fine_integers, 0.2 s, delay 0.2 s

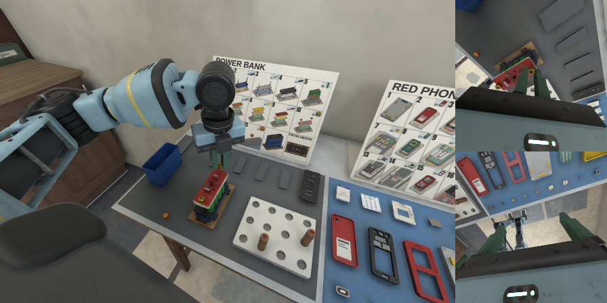R 371 -313 228, 0 0 -100, 0 -100 0, 110. L 485 213 115, 0 1 -100, 75 -66 -1, 14. Base. Head 28 43. Camera 203 39 466, 64 34 -68, 47 -88 0
37117,-31294,22845,-31404,35,16,11000,48453,21325,11514,-28529,-12995,9,1380,0,0,0,4899,7517

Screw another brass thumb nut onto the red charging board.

37113,-31283,22852,-31405,35,17,11000,48457,21345,10081,-28539,-12991,-5,780,-1,-14,1,4893,7516
